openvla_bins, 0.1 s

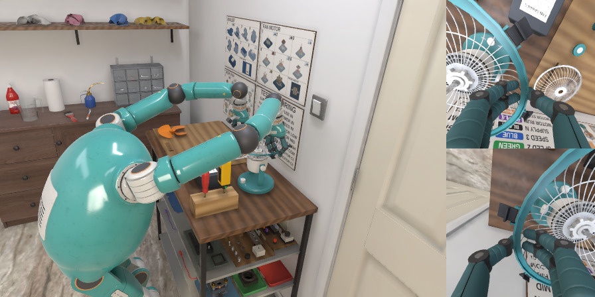R 233 19 1326, 16 85 50, -65 -30 70, 5, tips 0 -11 145, 12 12 145, -12 9 146. L 84 -63 1476, 6 80 60, -66 -42 62, 5, tips 0 13 146, 12 -11 146, -12 -8 146. Base. Camera 821, 3 -90 -44

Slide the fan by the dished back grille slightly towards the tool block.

128 128 128 128 128 128 0 128 128 128 128 128 128 128 128 128 128 128 128 128 128 128 0 128 128 128 128 128 128 128 128 128 128 128 128
